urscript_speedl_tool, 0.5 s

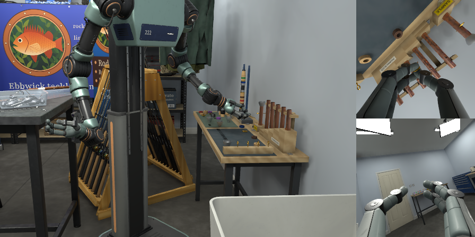R -439 270 1070, -35 -45 -82, -93 28 24, 31, tips 0 -25 145, 12 23 147, -12 23 147. L 389 353 1670, 90 43 7, 25 -64 72, 0, tips 0 5 144, 12 -1 145, -12 -2 146. Base. Camera 496, 0 22 97, 100 -1 0

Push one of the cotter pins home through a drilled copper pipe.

speedl(in_tool([0.001, 0.000, -0.001, 0.00, 0.00, 0.00]), a=5) # right
rq_move(192) # right
set_thumb([0.000, 0.000, 0.000]) # right
set_index([0.000, 0.000, 0.000]) # right
set_middle([0.000, 0.000, 0.000]) # right
speedl(in_tool([0.033, 0.146, 0.063, -0.30, -0.47, 0.14]), a=5) # left
rq_move(255) # left
set_thumb([0.000, 0.000, 0.000]) # left
set_index([0.000, 0.000, 0.000]) # left
set_middle([0.000, 0.000, 0.000]) # left
set_base([0.000, 0.000, 0.000])
